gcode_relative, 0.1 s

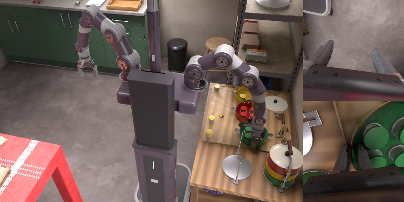R 27 -551 32, 0 -1 -100, 100 0 0, 24. L 172 528 267, 0 0 -100, 0 100 0, 94. Base. Camera -1183 -337 1396, 71 23 -67, 27 -96 -5

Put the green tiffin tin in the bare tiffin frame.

T1 G91 G1 X0.0 Y0.0 Z0.0 A0.0 B0.0 C0.0 S0.0
